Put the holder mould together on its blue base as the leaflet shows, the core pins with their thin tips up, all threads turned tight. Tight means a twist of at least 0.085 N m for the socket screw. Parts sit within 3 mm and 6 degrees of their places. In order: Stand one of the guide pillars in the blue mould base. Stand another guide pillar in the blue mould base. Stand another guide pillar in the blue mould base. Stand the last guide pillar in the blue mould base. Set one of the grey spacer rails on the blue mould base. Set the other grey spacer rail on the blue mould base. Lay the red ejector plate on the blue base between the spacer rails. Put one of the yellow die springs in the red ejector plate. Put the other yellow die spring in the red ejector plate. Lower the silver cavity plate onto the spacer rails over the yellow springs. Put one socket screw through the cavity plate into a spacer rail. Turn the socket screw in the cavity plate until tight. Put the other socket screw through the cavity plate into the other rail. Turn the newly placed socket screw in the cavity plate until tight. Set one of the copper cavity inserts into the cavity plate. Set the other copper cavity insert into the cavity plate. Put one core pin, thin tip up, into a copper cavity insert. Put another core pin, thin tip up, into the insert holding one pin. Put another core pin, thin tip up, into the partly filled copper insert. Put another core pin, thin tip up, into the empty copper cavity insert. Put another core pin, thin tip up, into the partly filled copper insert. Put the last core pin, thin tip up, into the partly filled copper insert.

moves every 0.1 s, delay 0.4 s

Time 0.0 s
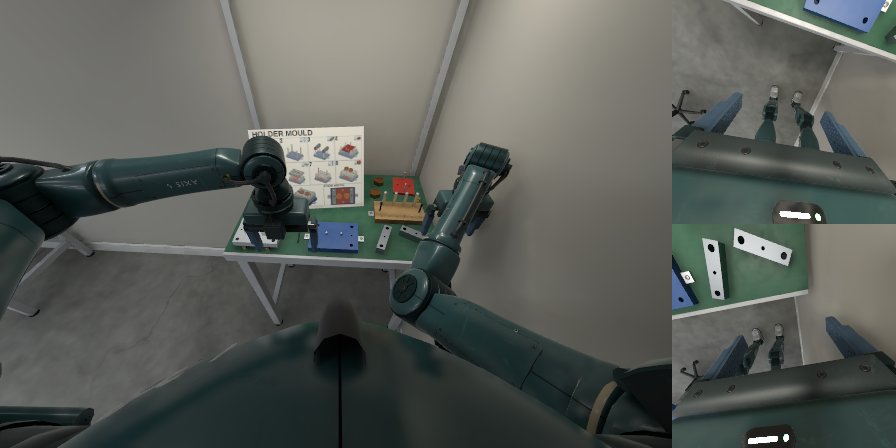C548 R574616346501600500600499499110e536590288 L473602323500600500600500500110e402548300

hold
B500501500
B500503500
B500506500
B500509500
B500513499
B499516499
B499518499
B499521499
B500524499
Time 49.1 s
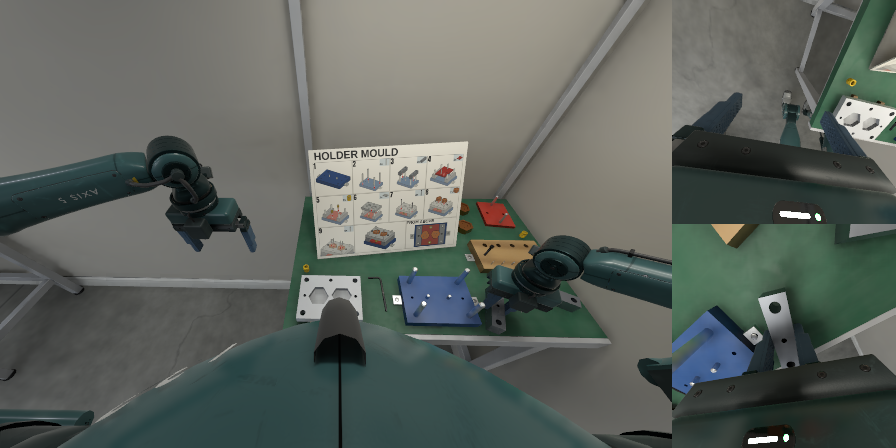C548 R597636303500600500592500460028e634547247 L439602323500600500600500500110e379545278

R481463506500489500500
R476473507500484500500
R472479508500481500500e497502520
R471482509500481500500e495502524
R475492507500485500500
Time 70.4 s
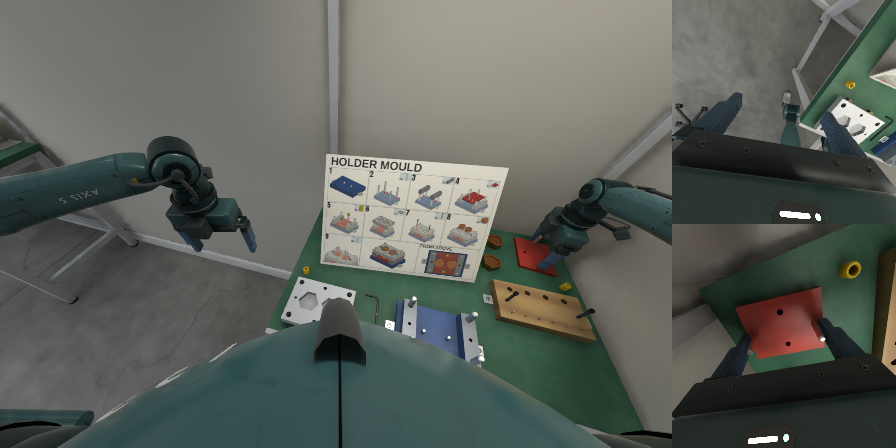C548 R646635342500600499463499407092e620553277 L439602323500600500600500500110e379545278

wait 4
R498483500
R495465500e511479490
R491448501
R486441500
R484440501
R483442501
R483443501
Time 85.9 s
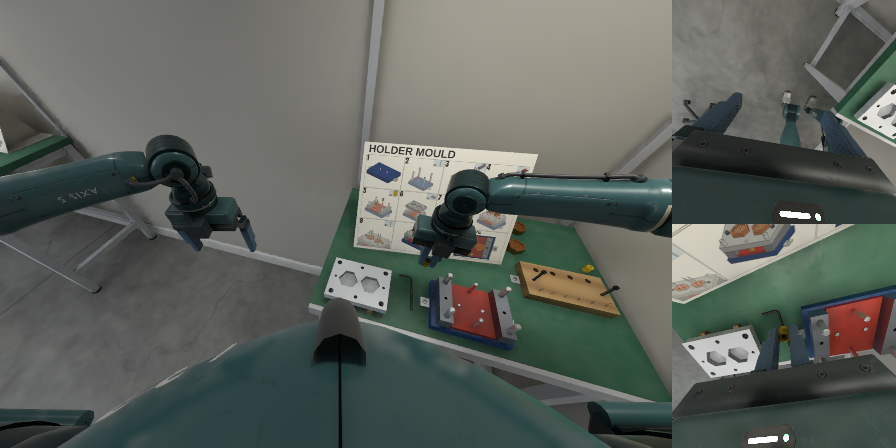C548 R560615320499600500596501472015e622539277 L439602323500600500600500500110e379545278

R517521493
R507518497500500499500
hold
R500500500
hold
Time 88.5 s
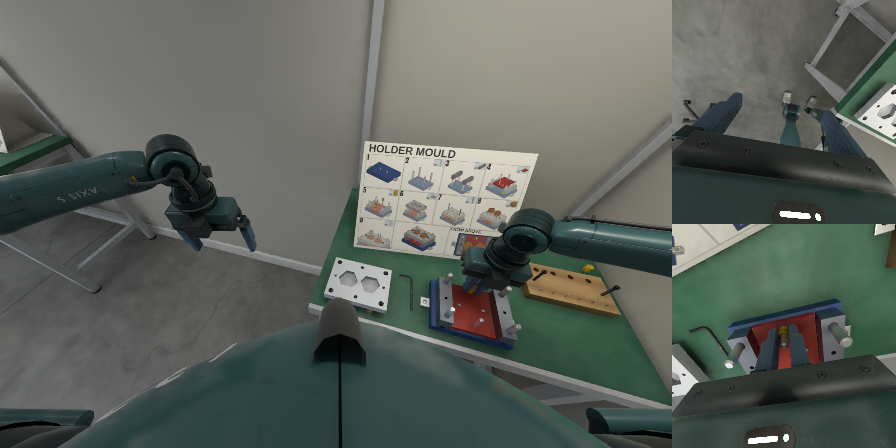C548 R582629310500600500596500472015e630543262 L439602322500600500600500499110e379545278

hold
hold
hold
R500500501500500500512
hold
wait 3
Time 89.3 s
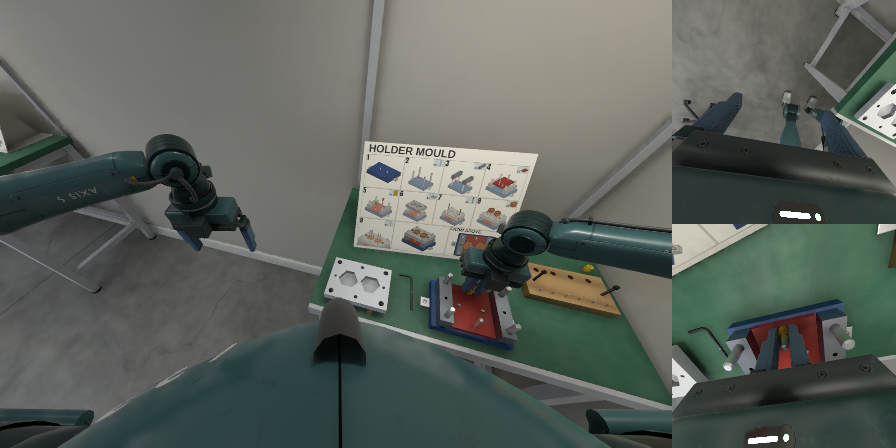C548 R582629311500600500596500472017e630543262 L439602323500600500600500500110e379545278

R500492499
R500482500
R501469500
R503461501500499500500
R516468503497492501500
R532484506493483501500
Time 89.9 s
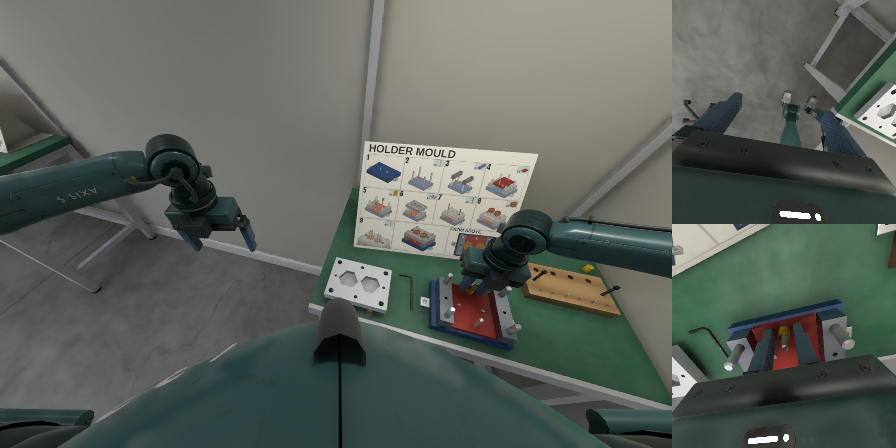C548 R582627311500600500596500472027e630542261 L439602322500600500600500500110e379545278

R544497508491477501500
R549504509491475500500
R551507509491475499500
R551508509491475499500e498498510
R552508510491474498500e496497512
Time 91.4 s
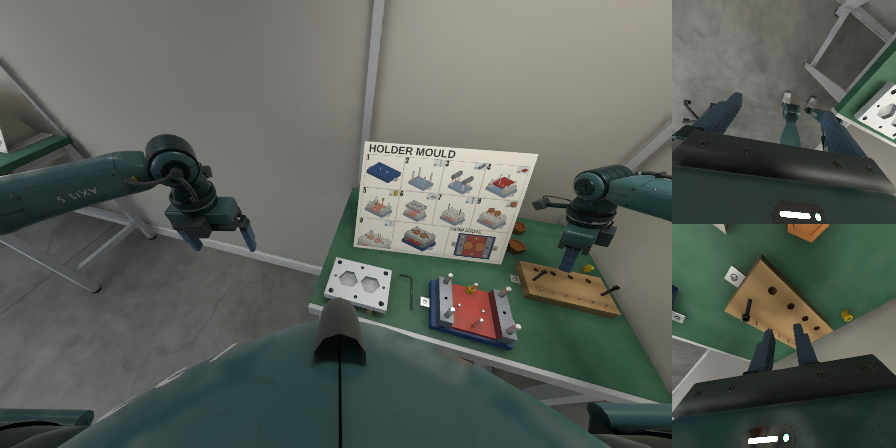C548 R644620323524593473572501570027e628541267 L439602322500600500600500500110e379545278

R531516509499484494500
R516513506500491496500
hold
R500501501
hold
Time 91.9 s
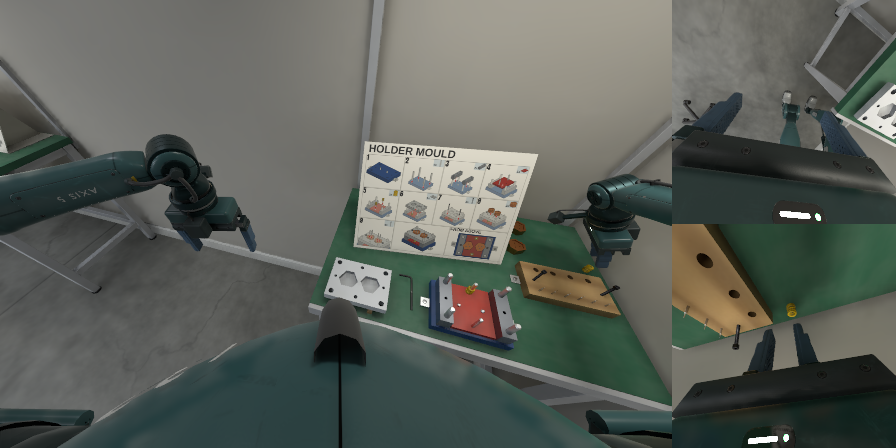C548 R671624329547586481535501594027e623545275 L439602323500600500600500500110e379545278

hold
hold
hold
hold
R500501500
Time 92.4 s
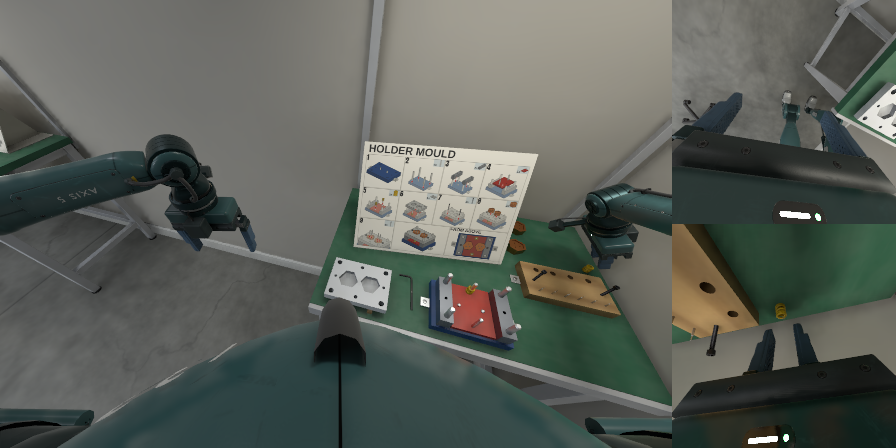C548 R676628330551585485527500596027e622548276 L439602323500600500600500500110e379545278

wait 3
R500509500
R501518500
R501520500501500500500
R500516500
R500510499
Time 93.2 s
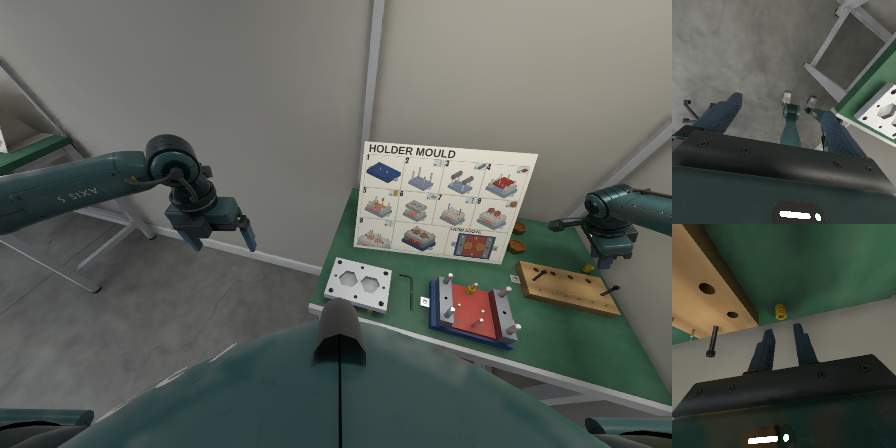C548 R676628330551585485527500596027e622548276 L439602323500600500600500499110e379545278

R500505500
hold
hold
hold
R500500500500500500473
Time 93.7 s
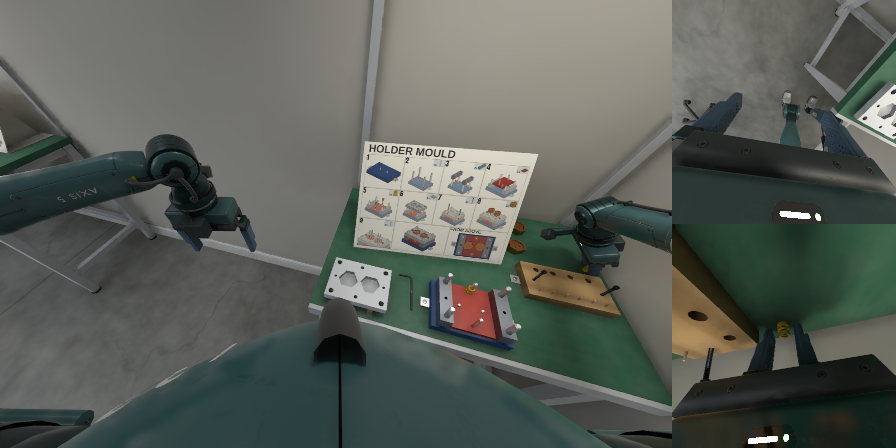C548 R676636330551585486527499596027e619553279 L439602323500600500600500499110e379545278

hold
hold
hold
hold
hold
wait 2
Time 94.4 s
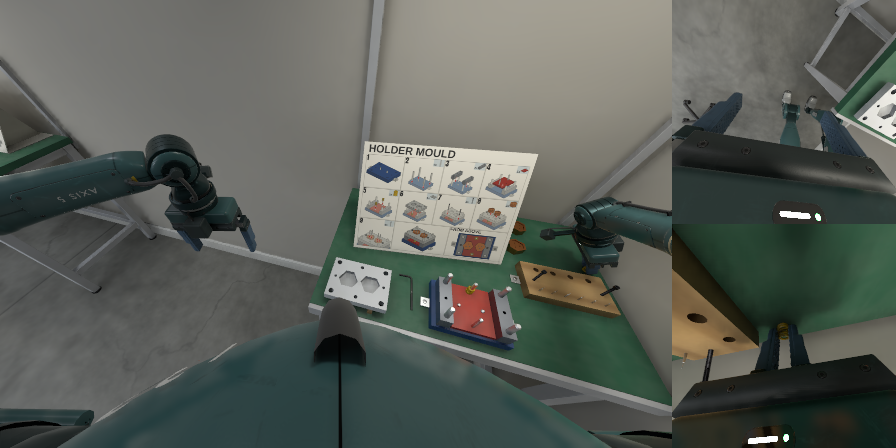C548 R676636330551585486527499596014e619554279 L439602323500600500600500500110e379545278

R494487497
R486475494
R472473488
R461479483e518478474
R455483481e514481475
R454484481
R454484481
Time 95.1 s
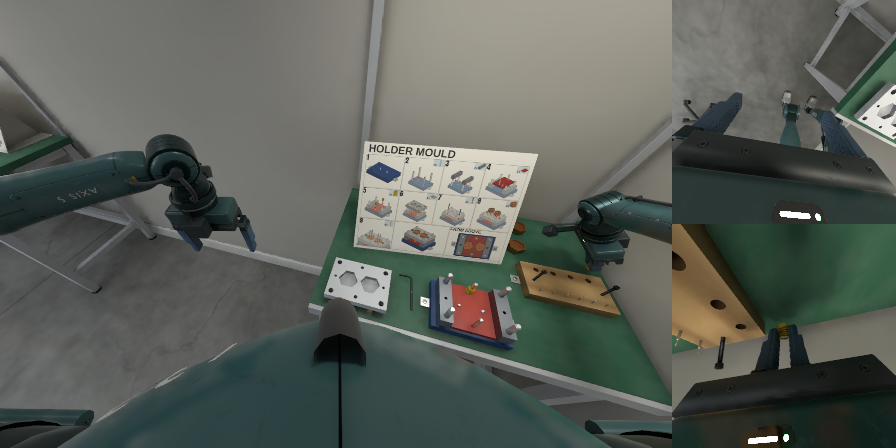C548 R669629328551585487527499596014e625546271 L439602323500600500600500500110e379545278

R454484481
R453485480
R453487480
R453489481
R452491480
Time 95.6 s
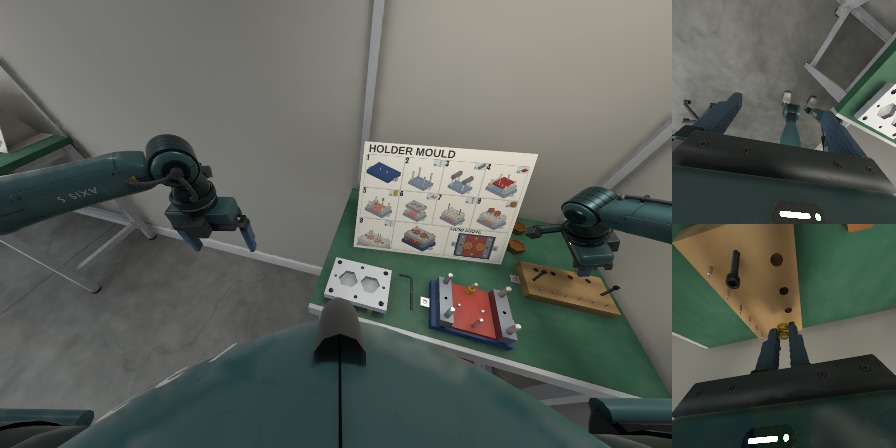C548 R645619318551585487527499596014e631539259 L439602323500600500600500500110e379545278

R452492480e498497508
R452494480e497497513
R451496480498501501500e494498517
R451498480e492501521
R451498480e489501526
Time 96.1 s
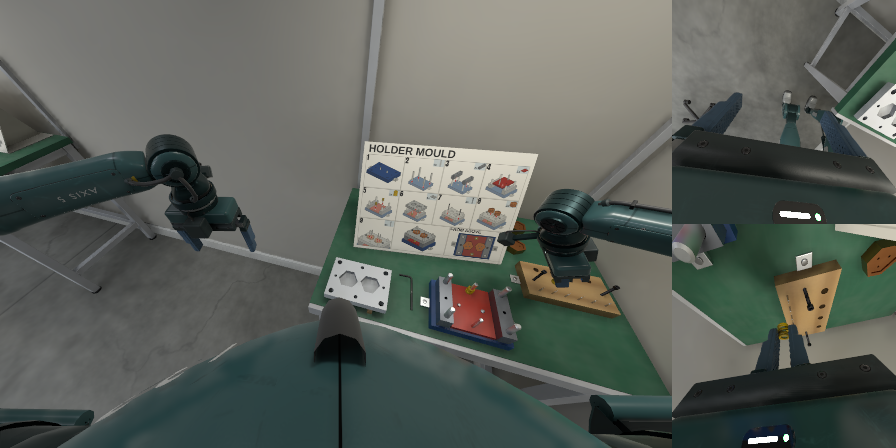C548 R620614307551585487527499596014e632539258 L439602323500600500600500499110e379545278

R451500480e486502530
R451500480
R453501481
R462507485
R474512489
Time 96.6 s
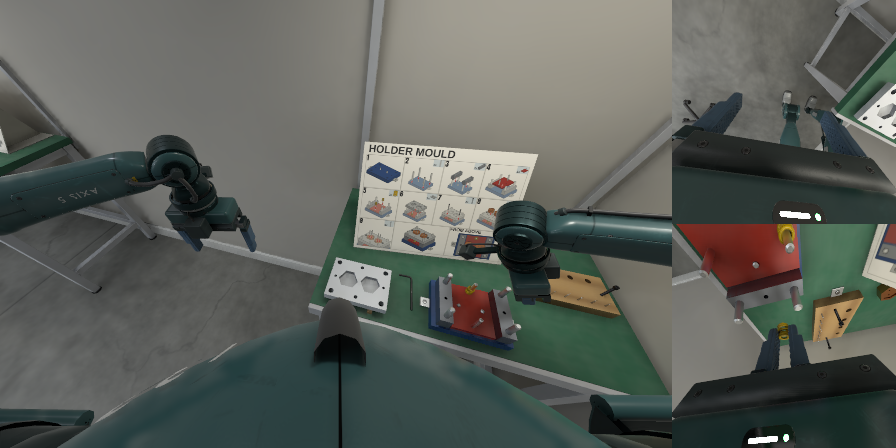C548 R594612297551585486528500596014e627538269 L439602323500600500600500500110e379545278

R487509494
R496504498
hold
hold
hold
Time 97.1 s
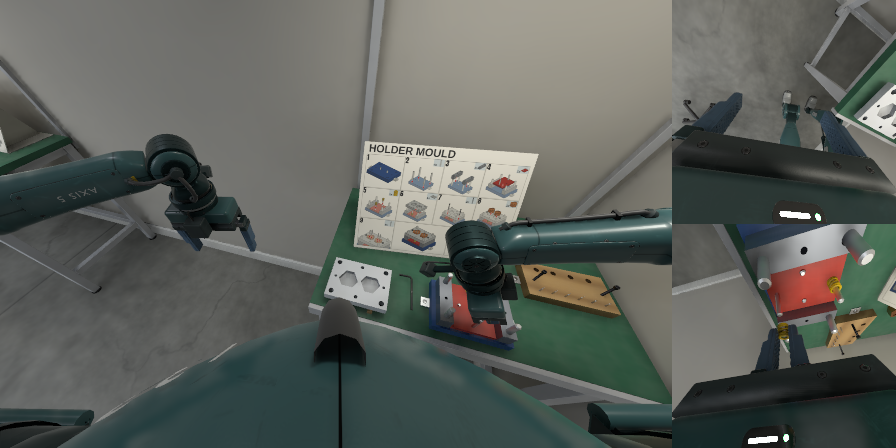C548 R577615289551585485528501596014e618542282 L439602322500600500600500499110e379545278

R500501501
R500502501
R500503501
R500505500
R500506500
R501506500
R501506500
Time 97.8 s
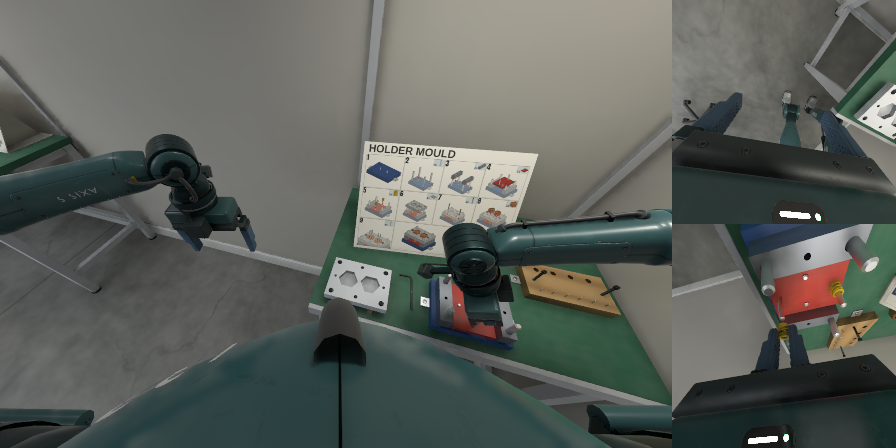C548 R577616290550585485528501596014e618543283 L439602323500600500600500499110e379545278

R500506500
R500506500
hold
hold
hold
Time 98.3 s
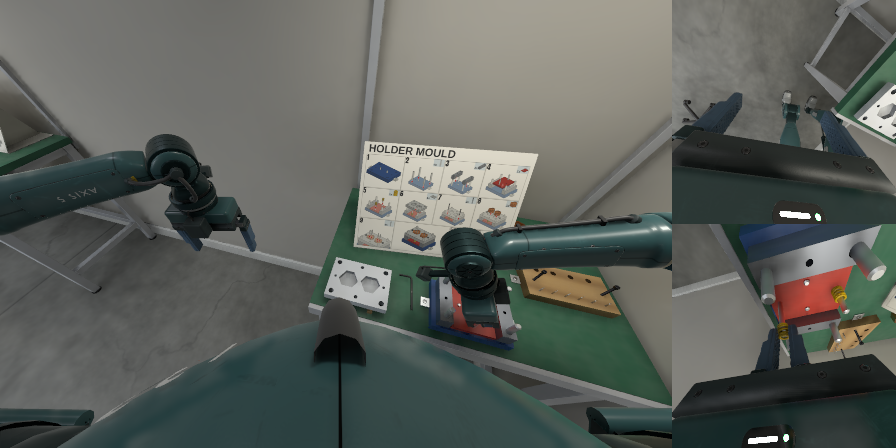C548 R577619290550585485528501596014e617544283 L439602323500600500600500500110e379545278

R500512500
R500523501
R500522501
R500514500e496503504
R500507500e497500503
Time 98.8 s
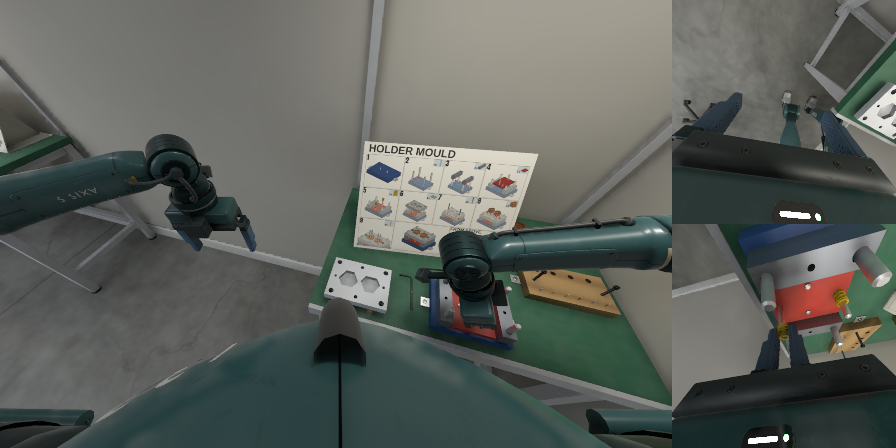C548 R577620290550585485528501596014e617546283 L439602323500600500600500500110e379545278

hold
hold
R500500500
R500500500500500500500
hold
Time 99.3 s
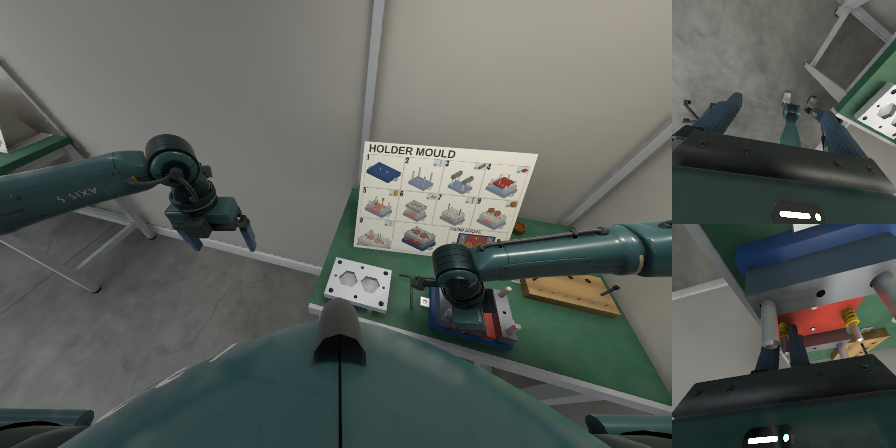C548 R577628290551585485528501596014e615548285 L439602323500600500600500500110e379545278

hold
R500500500500500500513
hold
hold
hold
R500496500
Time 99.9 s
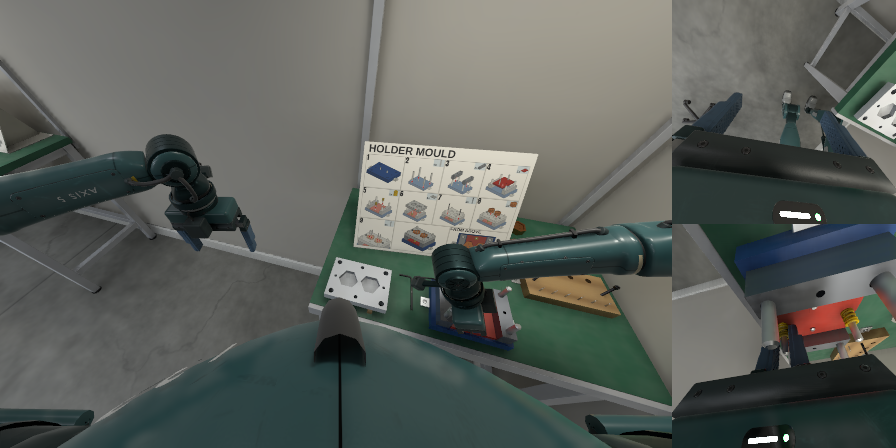C548 R577628290551585485528501596016e615548285 L439602322500600500600500500110e379545278

R500486500
R498476501501501501500
R494469502501503502500
R486470505501509503500
R472481510502518506500
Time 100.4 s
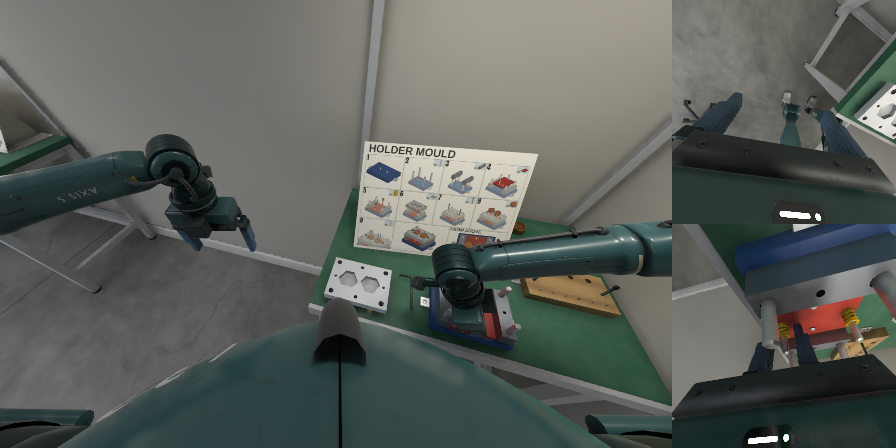C548 R577627290551585485528501596027e616547285 L439602322500600500600500499110e379545278

R461491514504525508503
R457496516505528509500e484501516
R456498517507529509504e484501515
R456500518508529508500e486504513
R457503518508528508500e486505512
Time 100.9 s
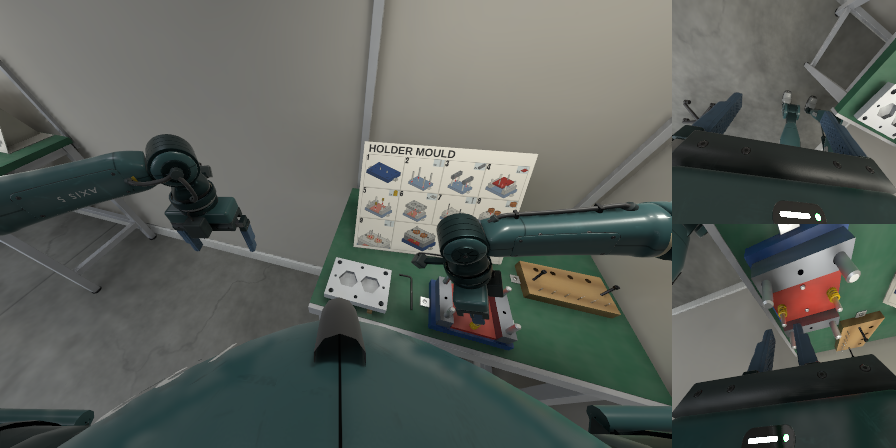C548 R571614292543588480541500591027e616543285 L439602323500600500600500500110e379545278

R458506518509528507500
R459509518510528505500
R460512519510528504500
R461515520510528504503
R461517519511528503500
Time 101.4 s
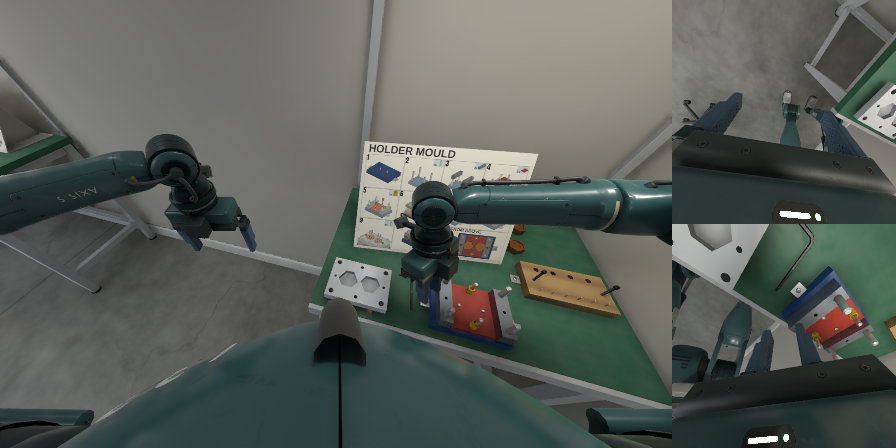C548 R545614302515596476584500554032e606545294 L439602323500600500600500500110e379545278

R463516519511527501503
R467515517510525500500
R474512514508520500500
R487507507505510500500
R497502502502503500500
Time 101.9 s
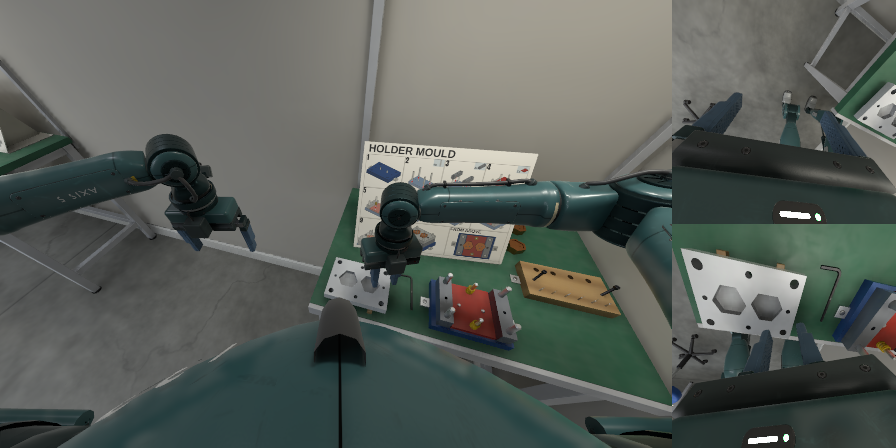C548 R524621312500600491600500504036e593552301 L439602322500600500600500500110e379545278

hold
hold
R500508500
R500516500e497505500
R501518500
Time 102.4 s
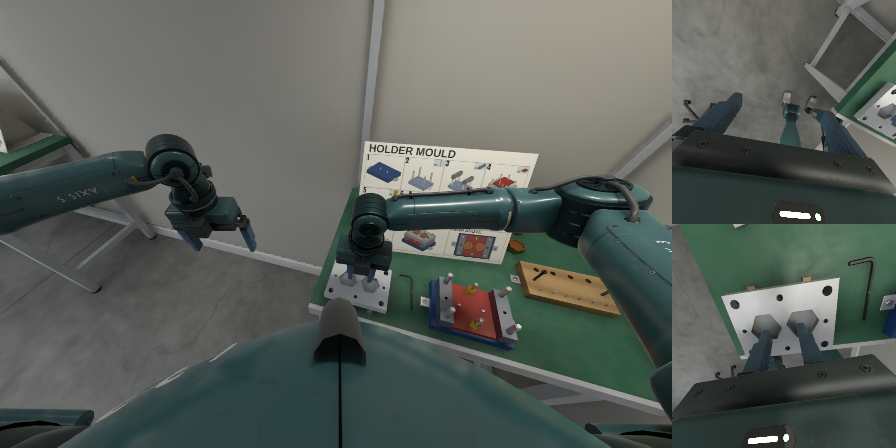C548 R515625317500600500598500481036e587555304 L439602323500600500600500499110e379545278

R500514500
R500510500
hold
hold
R500500500500500500464
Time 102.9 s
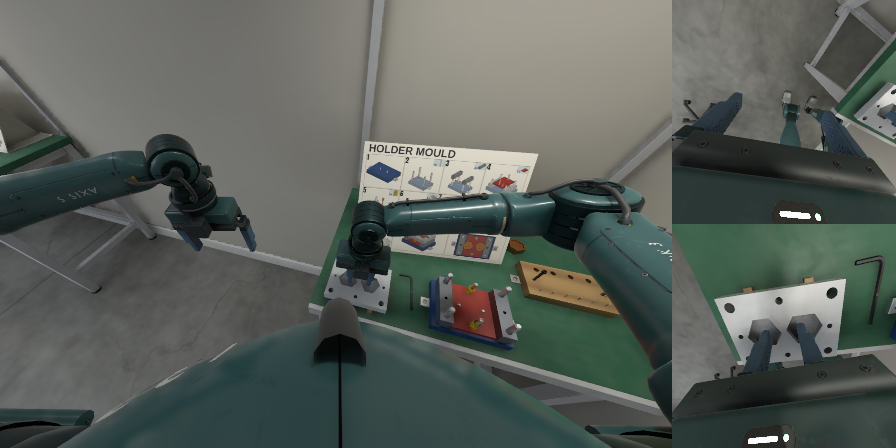C548 R515630317500600500598500481036e587557303 L439602322500600500600500500110e379545278

hold
hold
hold
hold
hold
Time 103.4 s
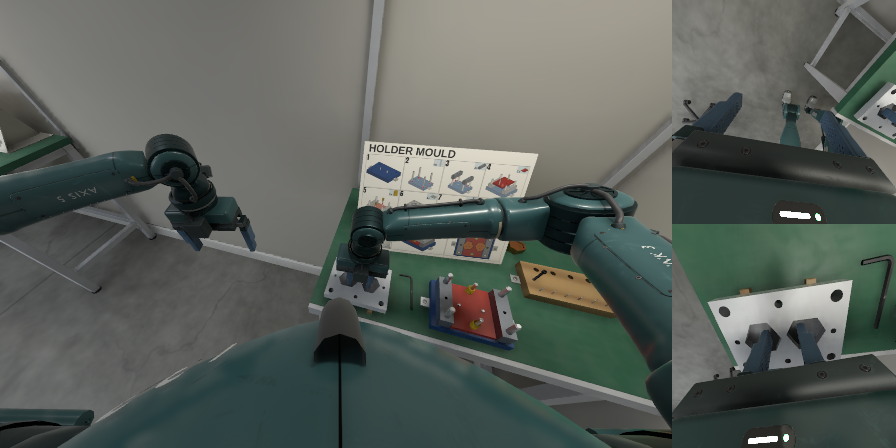C548 R515633317500600500598500481029e586558303 L439602323500600500600500500110e379545278

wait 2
R507485499
R515470497
R529463496
R542466493e542477481
R549469492e544477475
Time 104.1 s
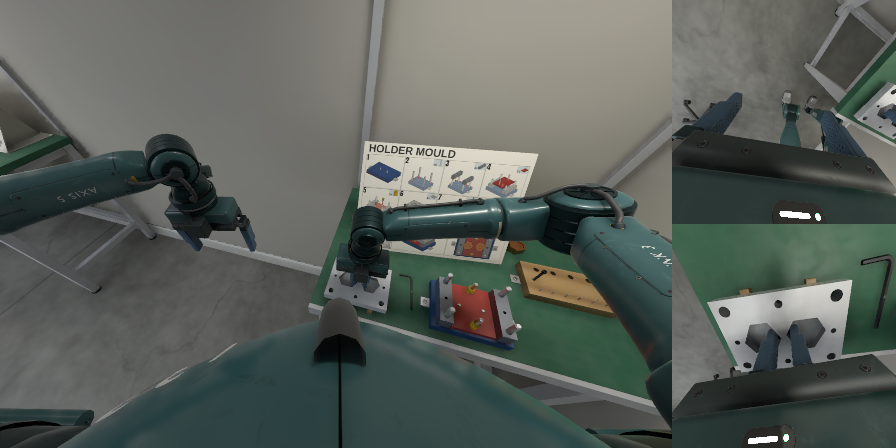C548 R515633317500600500598500481018e587557303 L439602322500600500600500500110e379545278

R549471491e543479470
R551475491e542483464
R553479491e541487458
R554485491500501499500e539488454
R556489490e534491450
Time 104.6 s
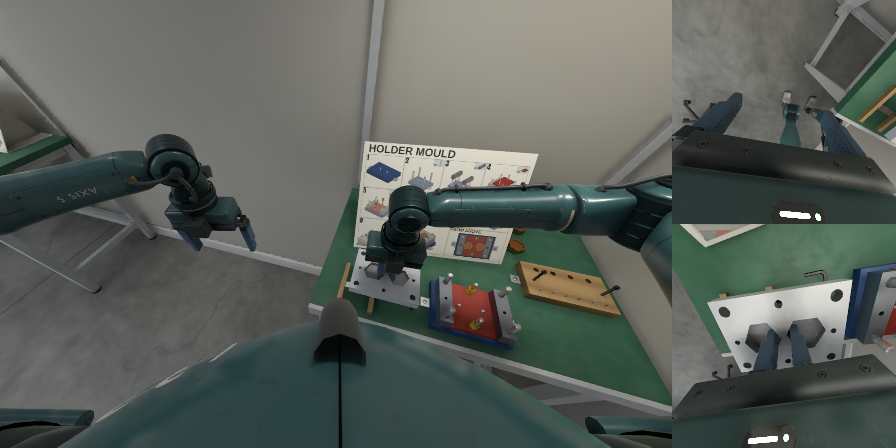C548 R532618314500600500598501481018e603548295 L439602322500600500600500499110e379545278

R556493490e529494448
R553497491e524496449
R543504493e516498460
R530509495e508499475
R515507497
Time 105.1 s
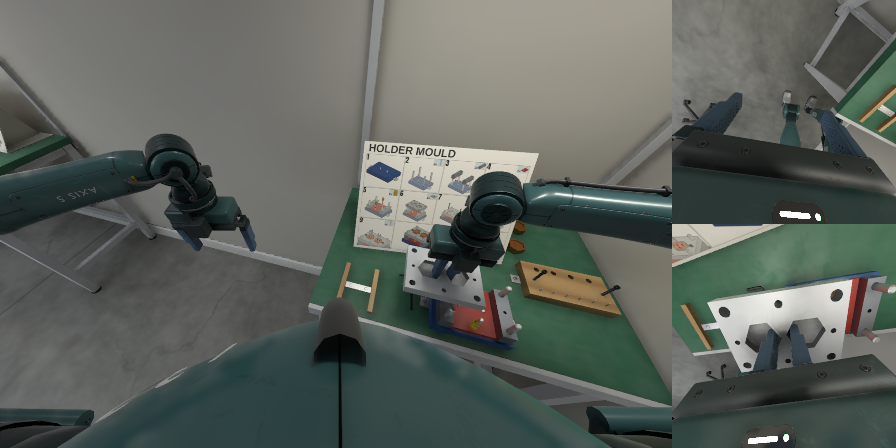C548 R563609308500600500598500481018e628541267 L439602322500600500600500500110e379545278

hold
hold
hold
R500498500
hold
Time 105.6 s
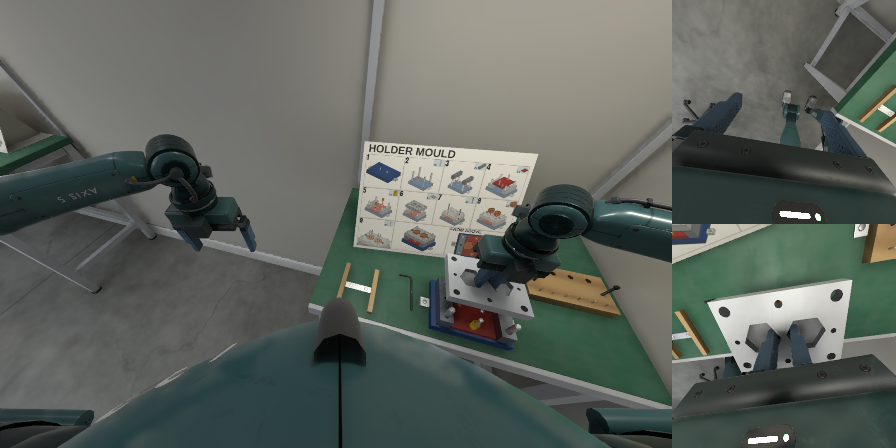C548 R580612306500600500598500481018e632541254 L439602322500600500600500500110e379545278

R499499494500500501500
R497502484
R497505481501500501500
R498507489
R499505497
hold
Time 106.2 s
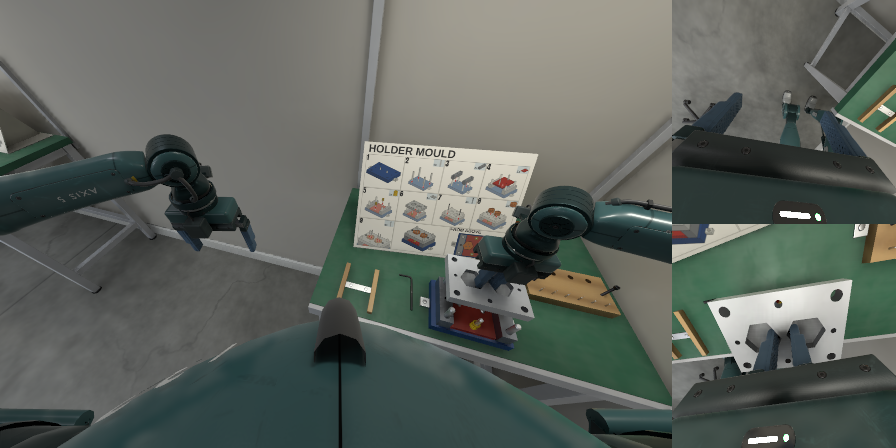C548 R580612304500600500598501481018e633541252 L439602322500600500600500500110e379545278

R500498500
hold
hold
hold
R500499500
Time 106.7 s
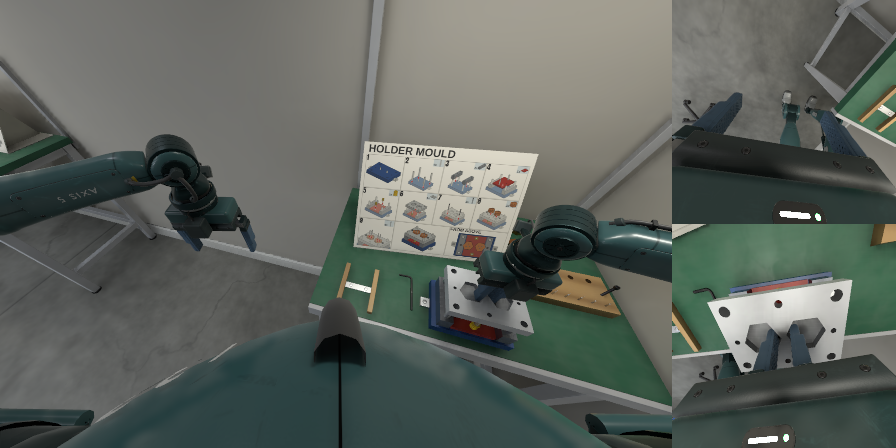C548 R579616300499600501598501481018e633542250 L439602322500600500600500500110e379545278

R500501500
R499503500
R499504500
R500504499
R500503499
R500503500
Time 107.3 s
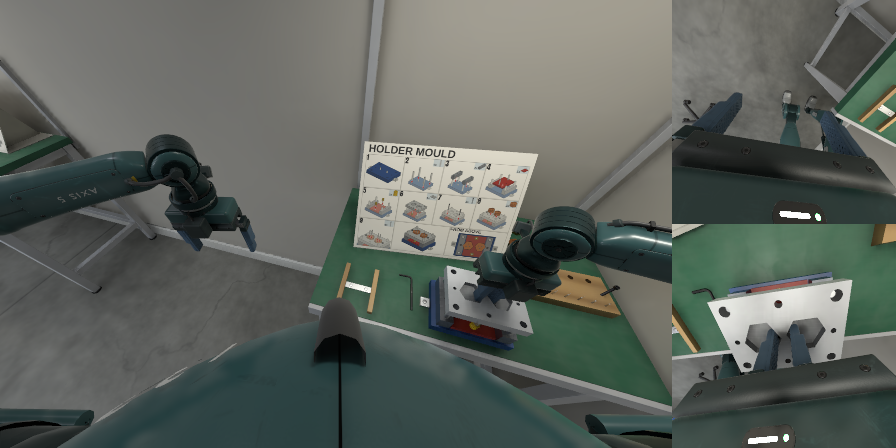C548 R579617300499600501598501481018e633542251 L439602322500600500600500499110e379545278

R500503500499500500500
R500503500
R500504499
R500504499
R500503500
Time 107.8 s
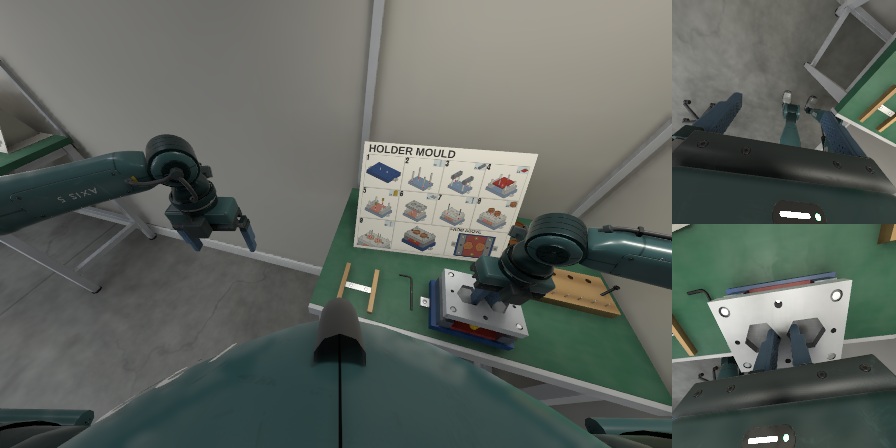C548 R579620300499600501598501481018e633543252 L439602322500600500600500500110e379545278

R500503500
R500502500
hold
hold
R500502499500500501510
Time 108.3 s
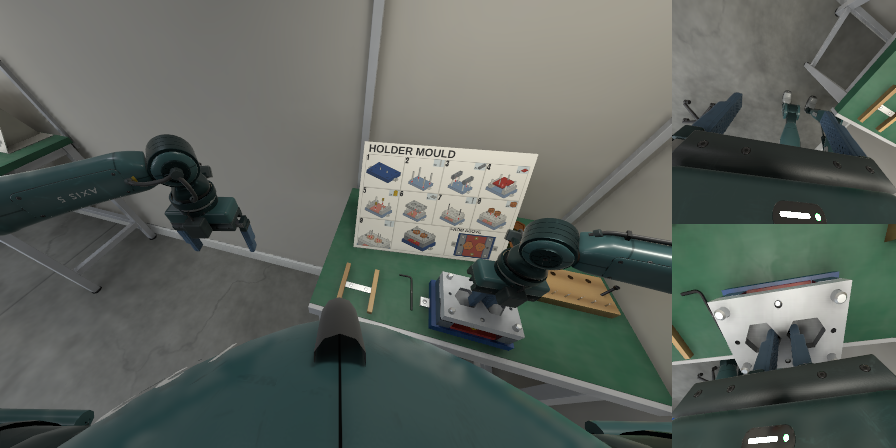C548 R579623300499600500598501481018e633543253 L439602322500600500600500500110e379545278

hold
hold
R500501500
R500500500
R505490502500497500500
R511477505500492500500
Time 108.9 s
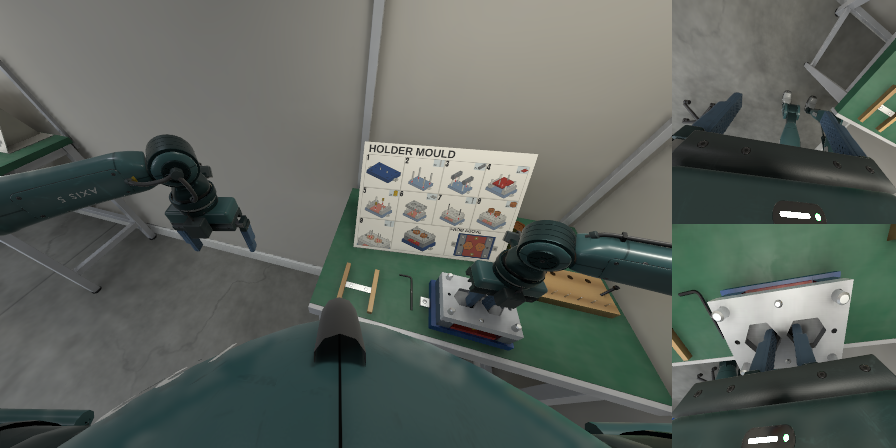C548 R579624300499600500598501481028e633544253 L439602323500600500600500500110e379545278

R524474510500483500500
R538480515500474500497
R545487518500469500500
R545492518500467500500
R545497518501467500500
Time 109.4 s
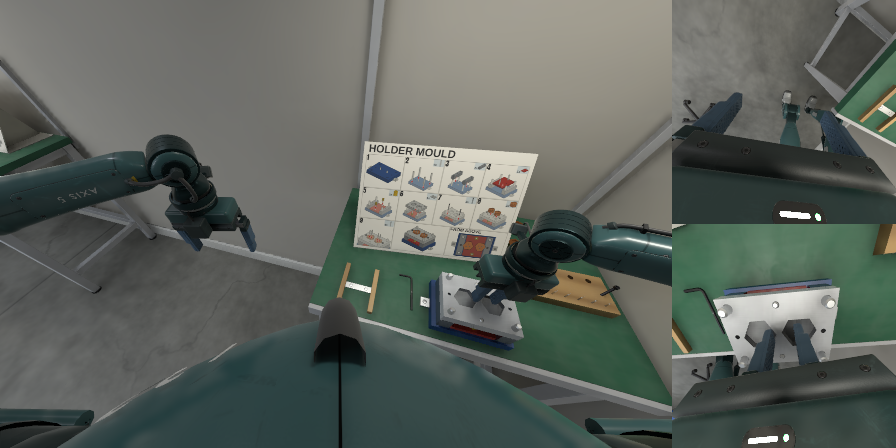C548 R584616302499600500600501494028e634541249 L439602323500600500600500500110e379545278

R546503518501467499500
R546509518500467499500
R544513519500467499497
R541515517501469499500
R537515515501473499500
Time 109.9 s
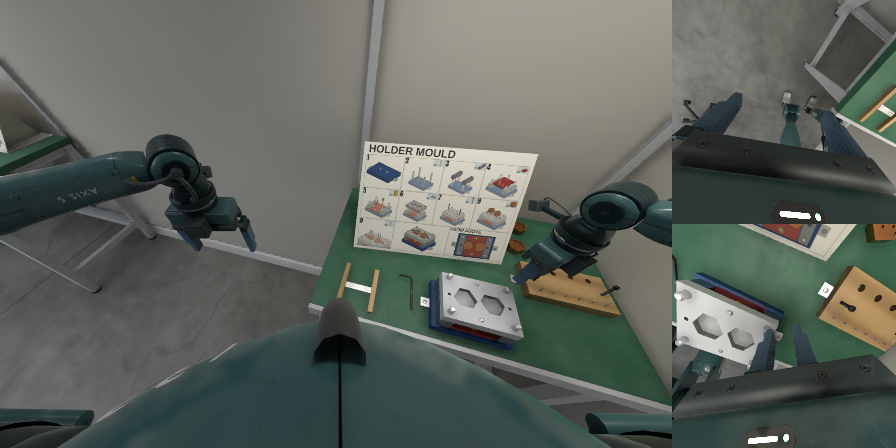C548 R609613312498600500587501550025e635540244 L439602323500600500600500499110e379545278

R524510510501483499500
hold
R501500501500498500500
hold
R500500500
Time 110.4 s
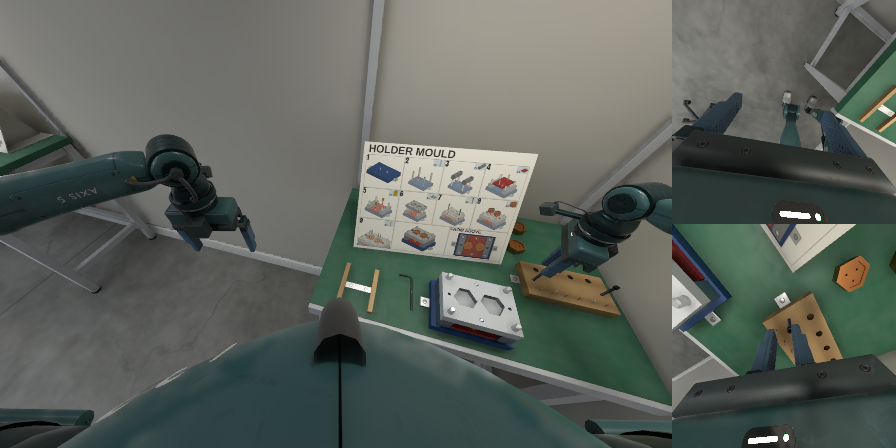C548 R628620320499600500553501585022e634542249 L439602322500600500600500500110e379545278

hold
hold
R499506499501500499500e501498501
R499511499501500498500e500498502
R499509499
R500504500
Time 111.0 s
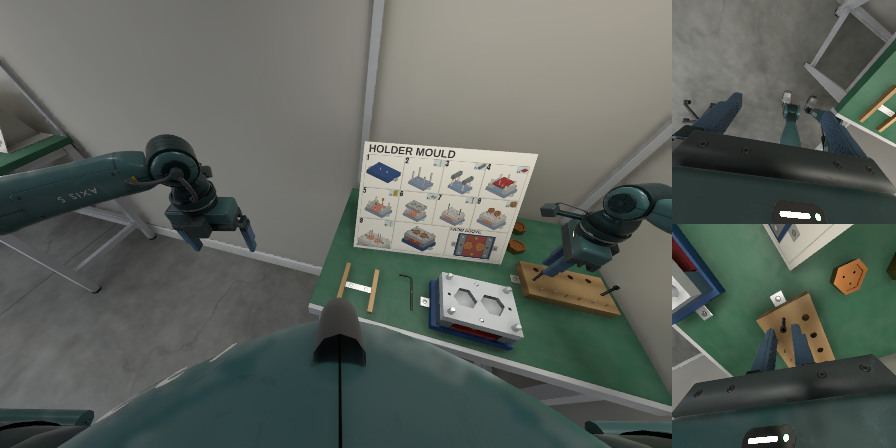C548 R629620320499600500551501586022e634542249 L439602323500600500600500500110e379545278

R500501500
hold
R500500500500501500478
hold
hold
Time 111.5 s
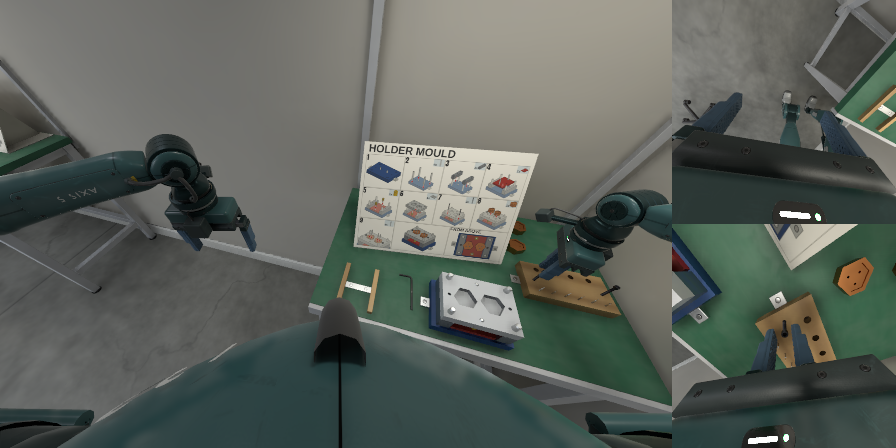C548 R629623320501600501551499586022e634541250 L439602322500600500600500499110e379545278

hold
hold
hold
R500489500
R498478499500499500500
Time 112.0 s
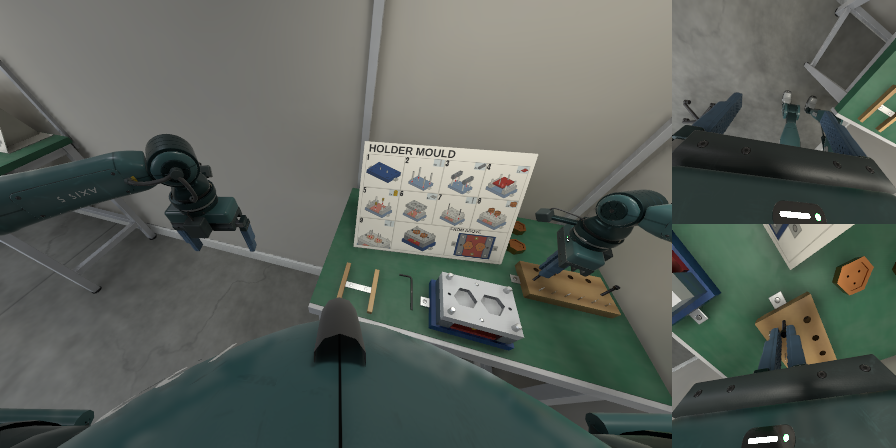C548 R629623320501600501552499586009e634541250 L439602323500600500600500499110e379545278

R491470497500494500500
R483469496500487500500
R472475493499480500500
R464482491499474500500
R460485490500472500500
R459485490500471501500
